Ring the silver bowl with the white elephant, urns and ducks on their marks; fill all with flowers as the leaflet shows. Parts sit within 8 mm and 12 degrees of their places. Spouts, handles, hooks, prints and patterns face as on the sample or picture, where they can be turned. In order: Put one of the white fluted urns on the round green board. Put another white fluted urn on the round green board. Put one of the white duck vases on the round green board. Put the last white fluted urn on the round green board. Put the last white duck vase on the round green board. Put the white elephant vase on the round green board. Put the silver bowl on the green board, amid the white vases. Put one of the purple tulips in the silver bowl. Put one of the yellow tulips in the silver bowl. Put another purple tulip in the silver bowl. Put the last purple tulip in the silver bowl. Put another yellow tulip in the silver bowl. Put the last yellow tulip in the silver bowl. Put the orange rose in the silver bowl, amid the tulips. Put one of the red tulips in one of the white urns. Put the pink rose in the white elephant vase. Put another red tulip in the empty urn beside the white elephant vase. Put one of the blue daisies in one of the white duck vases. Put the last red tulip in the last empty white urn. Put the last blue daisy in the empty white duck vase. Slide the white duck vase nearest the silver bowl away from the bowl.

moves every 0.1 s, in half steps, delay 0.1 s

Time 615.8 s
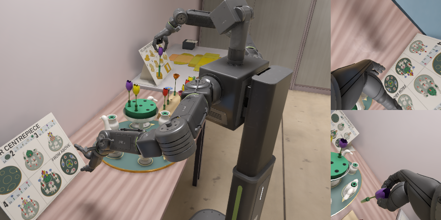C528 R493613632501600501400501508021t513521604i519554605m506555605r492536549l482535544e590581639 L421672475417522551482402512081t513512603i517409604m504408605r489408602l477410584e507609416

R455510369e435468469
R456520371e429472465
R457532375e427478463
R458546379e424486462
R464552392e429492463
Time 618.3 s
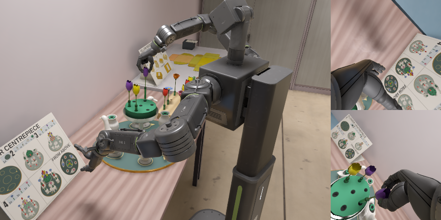C528 R477626589500600502400500507020t512521604i519554605m505555605r492536549l482535544e565574627 L421672475417522551482402512081t513512603i517409604m504408605r489408602l477410584e507609416

R502508501
R504512501
R504516499t501505500i500497500m500497499
R504518499
hold
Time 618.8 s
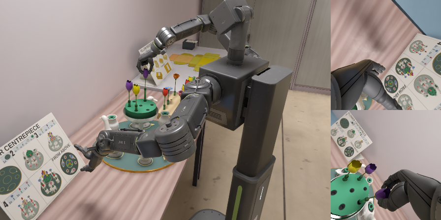C528 R477628590500600504400499507020t512521604i519554605m505555605r492536549l482535544e564574627 L421672475417522551482402512081t513512603i517409604m504408605r489408602l477410584e507609416

Rt501507499i500496499m500496499
hold
hold
R502510501
R502518499
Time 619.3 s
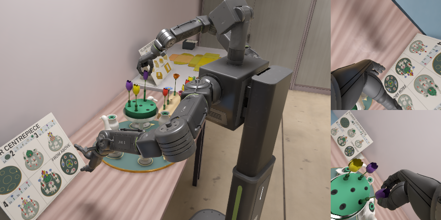C528 R477630590500600504400499507019t512522605i520553605m505554605r492536549l482535544e564575627 L421672475417522551482402512081t513512603i517409604m504408605r489408602l477410584e507609416

R502528499
R502530499
R502530501
R502530501e491506498
R502526499e493504498
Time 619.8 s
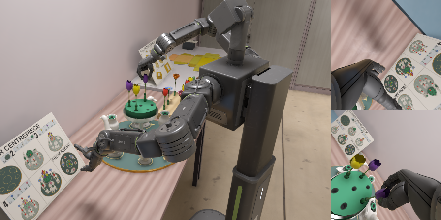C528 R477635590500600504400500507019t512522605i520553605m505554605r492536549l482535544e563577627 L421672475417522551482402512081t513512603i517409604m504408605r489408602l477410584e507609416

R502522499
hold
hold
R504506501
hold
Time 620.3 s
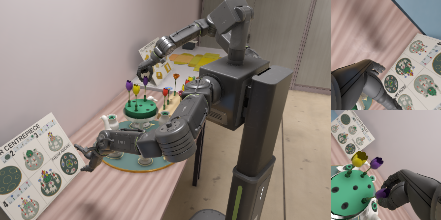C528 R477638589500600504400499507018t512522605i520553605m505553605r492536549l482535544e562577627 L421672475417521551482402512081t513512603i517409604m504408605r489408602l477410584e507609416

hold
R502504501t501505499i500498500
R502502501t501502500i500499500m500499500
R502500501t500499500i500501500m500501500
R502498501t500499500i500502500m500502500
R502482501t500498500i500503500m500502500
R505458503500502500500t500498500i500503500m500503500
R515428510500504500500t500495500i500506500m500506500r500500501l500500501
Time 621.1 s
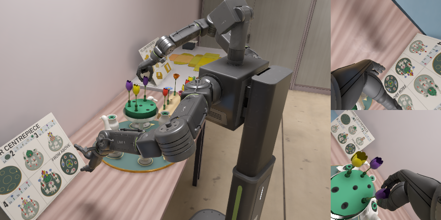C528 R476637590500600504400500508024t512519605i520555605m505556605r492536549l482535544e562577627 L421672475417522551482402512081t513512603i517409604m504408605r489408602l477410584e507609416

R528408523500506500500t500490500i500512500m500512500
R550412550500512500500t500490500i500513500m500513500r500497503l501498503e565468514
R568432576500516500500r500498503e585478527
R584462594500518500500r500499503l500499503e601494537
R591486605500520500500r500500502e606510542
